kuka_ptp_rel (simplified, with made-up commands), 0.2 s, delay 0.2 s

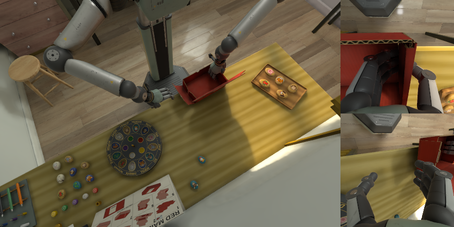R joints 69 68 -91 113 -54 8 40, 423 -223 94, -2 51 -86, -2 86 51, 86, tips 0 -56 145, 23 47 147, 0 47 147, -23 47 146. L joints 85 30 -121 111 -64 -17 75, 407 165 17, 1 7 -100, 6 100 7, 4, tips 0 19 145, 23 -4 144, 0 -2 144, -23 0 144. Torso joints 774. Base. Camera 804 -358 976, -31 13 -94, 49 87 -4

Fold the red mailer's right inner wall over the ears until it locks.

R: PTP_REL {A1 -2.07, A2 -0.65, A3 -0.23, A4 -2.07, A5 2.95, A6 1.95, A7 -1.84}
R: GRIP(59.5)
R: SET_thumb({thumb_x 0.0, thumb_y 5.1, thumb_z 0.1})
R: SET_index({index_x 0.0, index_y 0.3, index_z 0.1})
R: SET_middle({middle_x 0.0, middle_y -0.2, middle_z 0.1})
R: SET_ring({ring_x 0.0, ring_y -0.2, ring_z 0.1})
L: GRIP(0.0)
